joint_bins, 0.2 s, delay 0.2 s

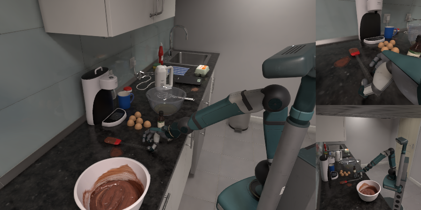R joints -43 4 124 -2 57, 438 403 19, -1 68 -73, 100 2 0, 29, tips 16 17 107, 16 77 108, 6 43 74. Torso joints 441. Camera -326 700 675, 80 -38 -47, -43 -90 1

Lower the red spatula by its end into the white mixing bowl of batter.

128 127 129 128 126 75 128 128 128 128 128 128 128 128 128 128
